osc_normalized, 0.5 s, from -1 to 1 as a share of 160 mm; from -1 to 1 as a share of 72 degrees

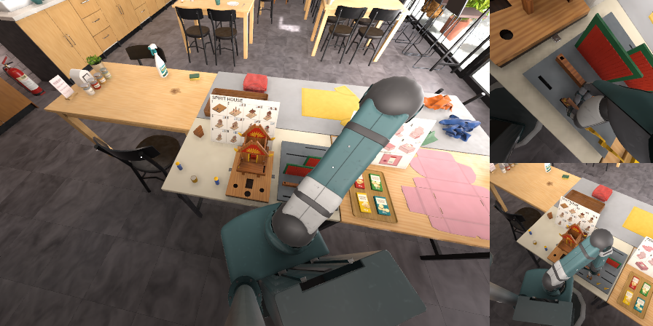R 191 -227 55, -53 20 -82, 75 -33 -57, 2, tips 20 60 115, 22 76 99, 5 78 105. Base. Head -17 58. Camera 6 153 864, 51 -15 -85, -29 -96 0

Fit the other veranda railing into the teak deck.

[0.001, 0.002, 0.077, 0.000, 0.000, 0.000, 1.00, 0.003, 0.038, -0.021, 0.000, 0.000, 0.000, 0.000, 0.000, 0.000, 0.000, 0.000, 0.000, 0.000, 0.000]
